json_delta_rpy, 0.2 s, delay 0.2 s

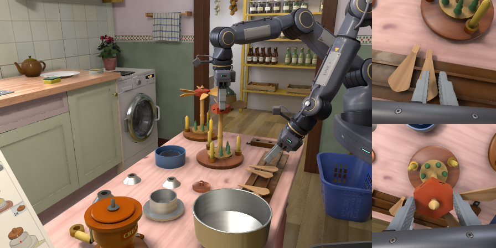R 632 -94 215, 0 -1 -100, -8 -100 1, 59. L 489 22 53, 52 -24 -82, -42 -91 0, 15. Base. Camera 831 951 482, -7 -95 -31, -100 7 -1

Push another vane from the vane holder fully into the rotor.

{"right": {"grip": 0.45}, "left": {"position": {"x": 22.2, "y": -4.7, "z": -4.9}, "rotation": {"roll": 0.1, "pitch": 0.2, "yaw": 0.5}}}
